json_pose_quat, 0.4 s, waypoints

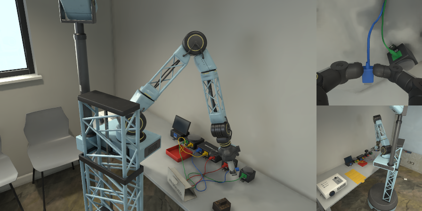R 387 -479 935, 22 -32 -92, 91 42 8, 13, tips 0 -22 156, 30 126 155, 0 15 159, -30 125 157. Base. Camera -819 -805 1794, 75 54 -38, 59 -81 2
{"arm": {"position": [0.387, -0.479, 0.935], "rotation": [0.183, 0.535, 0.821, -0.073], "gripper": 0.013, "thumb": [0.000, -0.022, 0.156], "index": [0.030, 0.126, 0.155], "middle": [0.000, 0.015, 0.159], "ring": [-0.030, 0.125, 0.157]}, "base": [0.000, 0.000, 0.000]}

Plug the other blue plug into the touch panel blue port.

{"arm": {"position": [0.429, -0.332, 0.943], "rotation": [0.179, 0.444, 0.876, -0.048], "gripper": 0.000, "thumb": [0.000, -0.004, 0.147], "middle": [0.000, -0.014, 0.139], "ring": [-0.030, 0.126, 0.156]}}
